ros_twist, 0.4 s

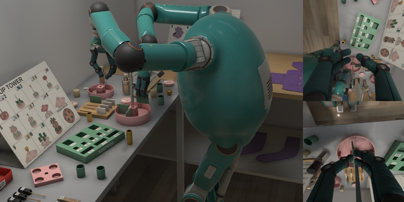R 295 89 125, 17 -1 -99, 1 100 -1, 0, tips 0 -7 145, 12 7 146, -12 7 146. L 339 332 304, -1 0 -100, 100 -1 -1, 12, tips 0 15 145, 12 -14 146, -12 -14 146. Base. Camera -414 1702 914, 35 -84 -42, -93 -37 -4

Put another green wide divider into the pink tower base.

right_twist: {linear: {x: 0.003, y: 0.004, z: -0.012}, angular: {x: 0.00, y: 0.00, z: 0.00}}
right_gripper: {position: 0.000}
right_thumb: {thumb_x: 0.000, thumb_y: 0.000, thumb_z: 0.000}
right_index: {index_x: 0.000, index_y: 0.000, index_z: 0.000}
right_middle: {middle_x: 0.000, middle_y: 0.000, middle_z: 0.000}
left_twist: {linear: {x: 0.000, y: 0.000, z: 0.000}, angular: {x: 0.00, y: 0.00, z: 0.00}}
left_gripper: {position: 0.012}
left_thumb: {thumb_x: 0.000, thumb_y: 0.000, thumb_z: 0.000}
left_index: {index_x: 0.000, index_y: 0.000, index_z: 0.000}
left_middle: {middle_x: 0.000, middle_y: 0.000, middle_z: 0.000}
cmd_vel: {linear: {x: 0.000, y: 0.000}, angular: {z: 0.000}}
